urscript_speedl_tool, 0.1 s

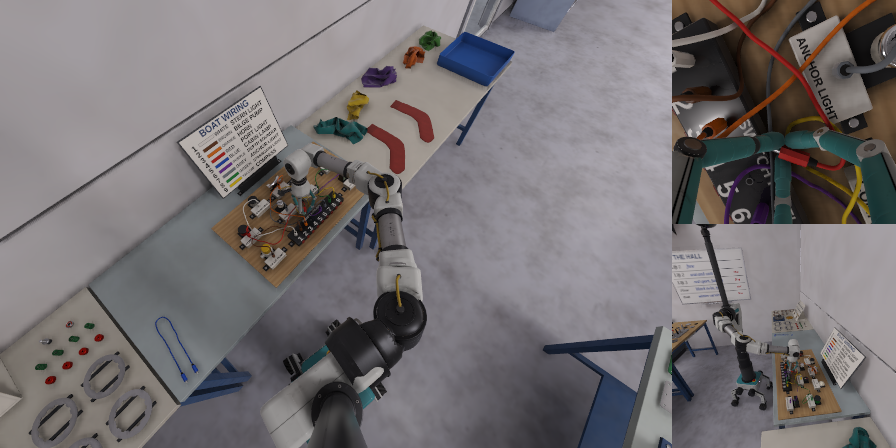R -147 1065 617, -1 99 -12, 7 12 99, 7, tips 0 -6 199, 6 4 199, -14 7 201. Base. Camera 1099, 0 89 46, 100 0 0

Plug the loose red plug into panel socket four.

speedl(in_tool([0.024, -0.024, -0.110, 0.00, 0.00, 0.00]), a=5)
rq_move(255)
set_thumb([0.000, -0.030, 0.003])
set_index([0.029, 0.005, 0.006])
set_middle([-0.003, 0.034, -0.003])
set_base([0.000, 0.000, 0.00])
